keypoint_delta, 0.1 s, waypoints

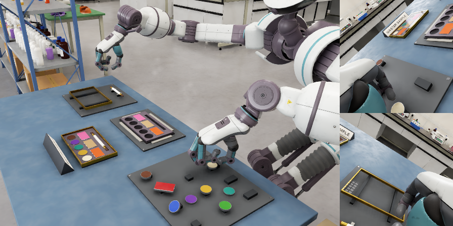R -270 450 1321, -1 100 -1, -88 -2 -48, 4, tips 24 41 133, 27 75 135, 8 54 93. L 123 537 729, -2 100 0, 99 2 14, 17, tips 24 -32 134, 25 -84 135, 9 -54 93. Camera 554, 0 45 89, 100 0 0

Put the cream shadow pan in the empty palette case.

R500500500504501502495500499t500500500i500501500m500501500 L500504500496500500505501501t500500500i500500500m500500499
